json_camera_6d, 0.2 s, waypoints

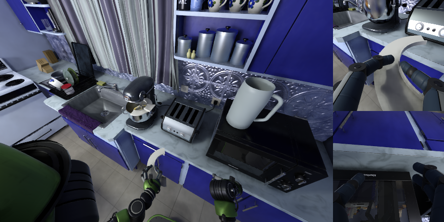R 327 394 693, 16 27 95, -96 -19 21, 85, tips 0 -52 145, 12 51 147, -12 51 147. L -94 348 744, -15 -40 90, 99 -1 16, 25, tips 0 28 145, 12 1 143, -12 -30 147. Base. Head 19 44. Camera 1802, 0 -72 -69
{"right": {"position": [0.327, 0.394, 0.693], "rotation": [-0.239, 0.944, -0.226, -0.958, -0.192, 0.211], "gripper": 0.085, "thumb": [0.000, -0.052, 0.145], "index": [0.012, 0.051, 0.147], "middle": [-0.012, 0.051, 0.147]}, "left": {"position": [-0.094, 0.348, 0.744], "rotation": [0.052, -0.916, -0.397, 0.987, -0.015, 0.163], "gripper": 0.025, "thumb": [0.000, 0.028, 0.145], "index": [0.012, 0.001, 0.143], "middle": [-0.012, -0.030, 0.147]}, "base": [0.000, 0.000, 0.000], "head": [0.324, 0.766]}

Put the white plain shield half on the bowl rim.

{"right": {"position": [0.324, 0.392, 0.696], "rotation": [-0.238, 0.944, -0.229, -0.958, -0.190, 0.213], "gripper": 0.086, "thumb": [0.000, -0.053, 0.145], "index": [0.012, 0.051, 0.147], "middle": [-0.012, 0.051, 0.147]}, "left": {"position": [-0.097, 0.347, 0.747], "rotation": [0.049, -0.918, -0.395, 0.987, -0.016, 0.160], "gripper": 0.010, "thumb": [0.000, 0.020, 0.142], "index": [0.012, 0.001, 0.143], "middle": [-0.012, -0.017, 0.144]}, "base": [0.019, 0.031, 0.023], "head": [0.324, 0.766]}
